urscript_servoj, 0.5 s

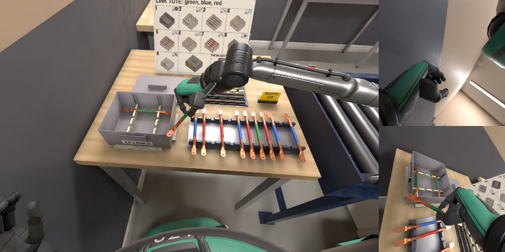R joints 71 54 -75 124 60 -60 28, 437 -68 110, 1 0 -100, 73 68 1, 0, tips 15 36 125, 17 56 126, 7 44 65, -9 41 58, -21 38 54. L joints -56 17 -3 124 24 82 65, 205 245 193, 65 -45 61, -16 -87 -46, 21, tips 15 -29 124, 21 -64 126, 4 -65 125, -12 -65 122, -28 -67 110. Torso joints 280. Base. Head -10 49. Camera 114 -13 482, 58 -11 -81, -17 -99 1
servoj([1.2474, 0.9506, -1.3012, 2.1649, 1.0399, -1.0504, 0.4865]) # right
rq_move(255) # right
set_thumb([0.015, 0.036, 0.125]) # right
set_index([0.017, 0.056, 0.126]) # right
set_middle([0.007, 0.044, 0.065]) # right
set_ring([-0.009, 0.041, 0.058]) # right
set_little([-0.021, 0.038, 0.054]) # right
servoj([-0.9821, 0.2954, -0.0515, 2.1682, 0.4200, 1.4380, 1.1331]) # left
rq_move(200) # left
set_thumb([0.015, -0.029, 0.124]) # left
set_index([0.021, -0.064, 0.126]) # left
set_middle([0.004, -0.065, 0.125]) # left
set_ring([-0.012, -0.065, 0.122]) # left
set_little([-0.028, -0.067, 0.110]) # left
set_torso([0.280])
set_base([0.000, 0.000, 0.0000])
set_head([-0.1684, 0.8500])

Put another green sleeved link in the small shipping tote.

servoj([1.2939, 0.6732, -1.3403, 2.1181, 0.7495, -1.3656, 1.0277]) # right
set_thumb([0.016, 0.046, 0.121]) # right
set_index([0.018, 0.046, 0.123]) # right
set_middle([0.007, 0.044, 0.064]) # right
set_ring([-0.010, 0.041, 0.057]) # right
set_little([-0.020, 0.038, 0.054]) # right
servoj([-0.9835, 0.2958, -0.0508, 2.1707, 0.4201, 1.4376, 1.1329]) # left
